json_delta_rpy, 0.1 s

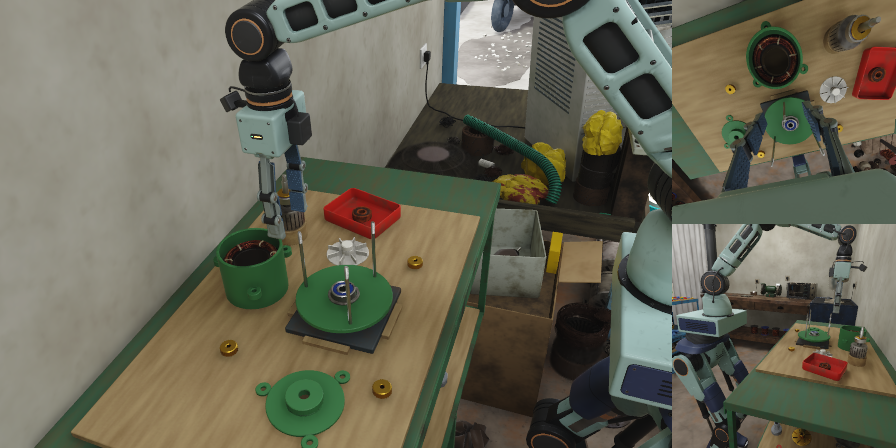R 584 88 193, -1 0 -100, -1 -100 0, 65. Base. Camera 203 735 683, 35 -75 -57, -92 -37 -7

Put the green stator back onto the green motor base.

{"arm": {"position": {"x": 21.1, "y": -1.4, "z": -0.1}, "rotation": {"roll": 0.1, "pitch": 0.0, "yaw": 0.4}, "grip": 0.76}}
